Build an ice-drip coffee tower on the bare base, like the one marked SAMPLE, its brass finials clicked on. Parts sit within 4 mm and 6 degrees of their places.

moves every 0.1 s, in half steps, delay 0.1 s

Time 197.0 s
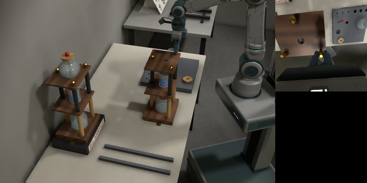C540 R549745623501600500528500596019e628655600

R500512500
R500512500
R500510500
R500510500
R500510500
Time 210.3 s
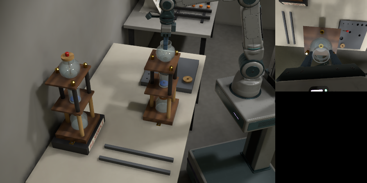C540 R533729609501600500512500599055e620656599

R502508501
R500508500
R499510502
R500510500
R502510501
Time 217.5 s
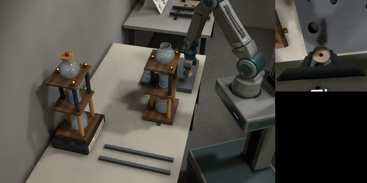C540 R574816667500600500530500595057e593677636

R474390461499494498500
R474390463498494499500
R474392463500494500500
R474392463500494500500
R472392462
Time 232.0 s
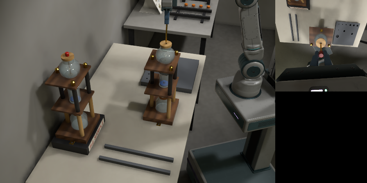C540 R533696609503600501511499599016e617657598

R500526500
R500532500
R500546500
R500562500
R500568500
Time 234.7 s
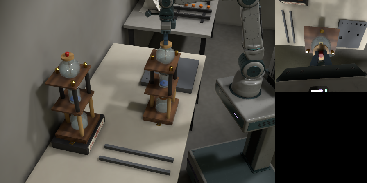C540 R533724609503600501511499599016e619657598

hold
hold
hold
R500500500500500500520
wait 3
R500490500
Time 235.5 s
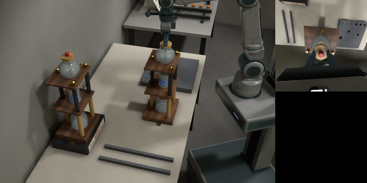C540 R533725609503600501511499599036e619657598

R500470500
R505450512
R511436533
R517446560500500500534
R524470585
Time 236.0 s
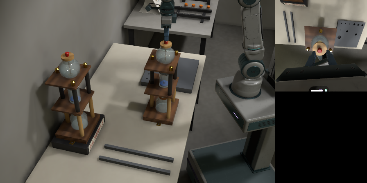C540 R534716611503600501511499599036e620656598

R529494599
R529500603
R528500601
R527500596
R524500580
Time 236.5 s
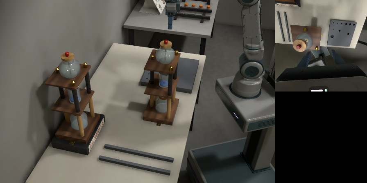C540 R541712634503600500511500599070e621656602

R518500558
R511500533
hold
hold
hold
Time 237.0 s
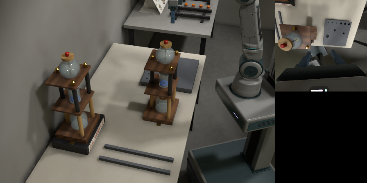C540 R544712647503600500511500599070e620657604

R500500500
hold
hold
hold
hold
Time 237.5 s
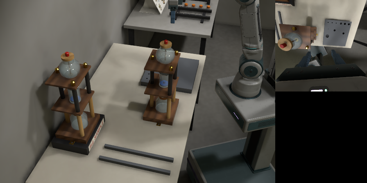C540 R544712647503600500511499599070e620657604

hold
hold
hold
hold
hold
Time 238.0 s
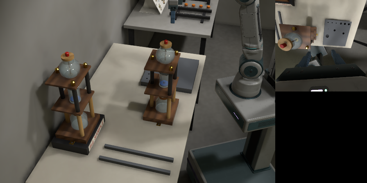C540 R544712647503600500511499599070e620657604

done
